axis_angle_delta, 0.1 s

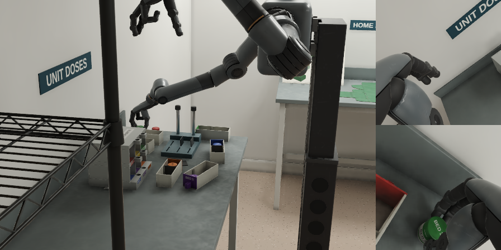R 686 -296 33, 0 -1 -100, 99 -16 0, 31, tips 16 22 124, 26 69 125, 6 68 124, -13 40 67. L 375 487 589, 0 0 -100, -100 0 0, 96, tips 17 13 122, 29 -106 123, 6 -107 125, -13 -40 67. Base. Camera 8 1807 771, 20 -93 -31, -98 -21 0

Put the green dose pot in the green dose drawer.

right gripper: 1.4; thumb: 0.1 1.0 -0.2; index: 0.0 -0.5 -0.1; middle: 0.0 -0.3 0.0; ring: 0.0 0.0 -0.3
left position: 0.0 0.0 0.0; thumb: 0.0 0.0 0.0; ring: 0.0 0.0 0.0
base: 0.0 0.0 0.0
